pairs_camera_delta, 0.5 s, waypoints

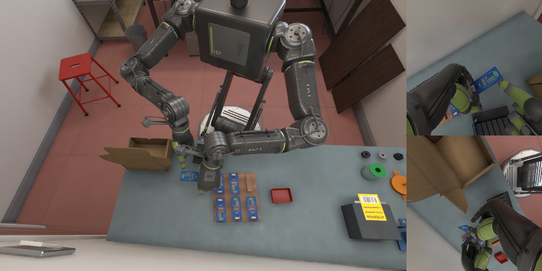R -75 108 708, 17 98 5, -10 -3 99, 5, tips 15 33 124, 16 60 125, 6 44 75, -10 40 66, -22 39 59. L -8 157 721, -12 14 98, 7 -99 15, 19, tips 16 -22 107, 17 -69 108, 6 -44 68, -10 -41 61, -21 -40 55. Base. Camera 813, -8 -46 -88

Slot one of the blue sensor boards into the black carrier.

R: position x=+12 y=+27 z=+0 rotation rx=+0.7 ry=-0.4 rz=-0.4 grip=-1 thumb thumb_x=+0 thumb_y=+0 thumb_z=+1 index index_x=+0 index_y=+1 index_z=+0 middle middle_x=+0 middle_y=+0 middle_z=+0 ring ring_x=+0 ring_y=+0 ring_z=+0 little little_x=+0 little_y=+0 little_z=+1 | L: position x=+0 y=+0 z=+0 rotation rx=+0.0 ry=+0.0 rz=+0.1 grip=-15 thumb thumb_x=-1 thumb_y=-2 thumb_z=-1 index index_x=+1 index_y=+6 index_z=-2 middle middle_x=+0 middle_y=+0 middle_z=+1 ring ring_x=+0 ring_y=+0 ring_z=+0 little little_x=+0 little_y=+0 little_z=+0 | base forward=+0 left=+0 turn_left=+0.0
